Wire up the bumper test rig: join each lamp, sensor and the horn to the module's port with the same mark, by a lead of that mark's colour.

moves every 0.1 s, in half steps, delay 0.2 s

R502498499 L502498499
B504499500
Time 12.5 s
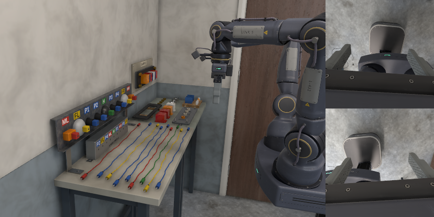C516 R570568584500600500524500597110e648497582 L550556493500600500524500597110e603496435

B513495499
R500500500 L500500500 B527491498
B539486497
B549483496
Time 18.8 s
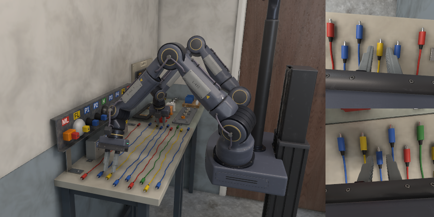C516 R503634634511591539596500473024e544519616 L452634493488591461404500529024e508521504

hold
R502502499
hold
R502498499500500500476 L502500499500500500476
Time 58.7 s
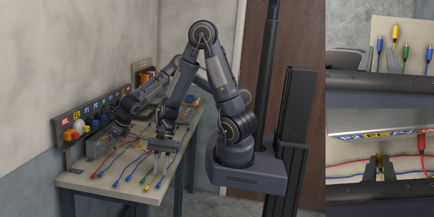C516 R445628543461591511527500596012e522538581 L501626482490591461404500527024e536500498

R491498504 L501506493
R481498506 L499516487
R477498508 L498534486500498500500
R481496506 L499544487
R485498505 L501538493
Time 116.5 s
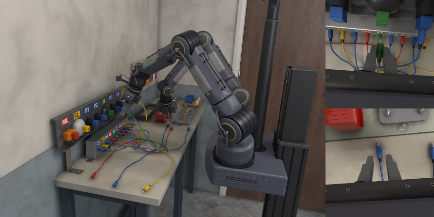C516 R512626639511591539596500473024e554511615 L455597571461591511527500596012e523510509

R502506505500498500500 L484498503
R504516514e493510514 L470500507
R506532517500496500500 L468500508
R504544514 L478498505
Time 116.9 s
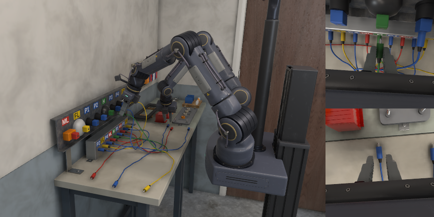C516 R512628641511591539597500474024e553512616 L452597572461591511526500596012e521512510

R503538507 L484498503
R503524501 L484500503
R502512499 L480498504
R502506499500500500476 L478498505
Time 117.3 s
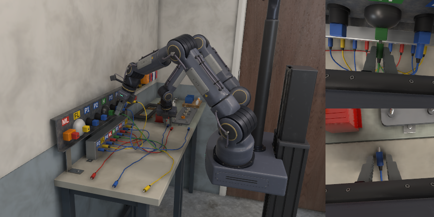C516 R513636643510591539597500476024e548516617 L448597573461592510526500596012e518514512

R500502500 L480498504
L484498503
L494500501
R499500498 L501500497
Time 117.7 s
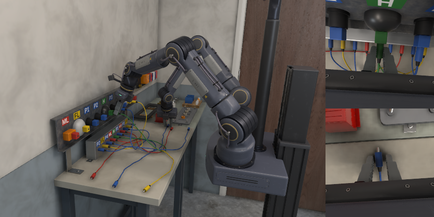C516 R513637643510591539597500476023e548516617 L447597573463592510527501596012e517516513

L505500498
hold
L504498498
hold
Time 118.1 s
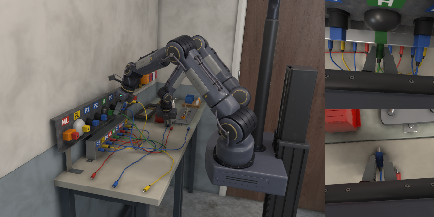C516 R513637643511591539597499476013e548516617 L447597573460591511526500596012e518514512

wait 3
R501488497501498502500 L504498498500500500512
R501472497501496502500
R496448495500488500500
R490430491500478500500
